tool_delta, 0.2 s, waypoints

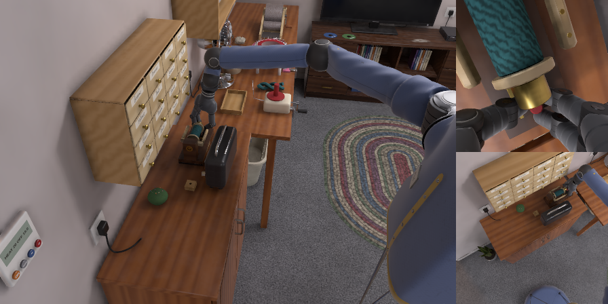R -121 1009 1417, -19 98 2, -80 -17 57, 4, tips 0 -14 176, 15 12 178, -15 13 178. Camera 1074, 0 63 77, 100 0 0

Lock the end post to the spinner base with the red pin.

R500501500500500499504t500497500i500503500m500503500
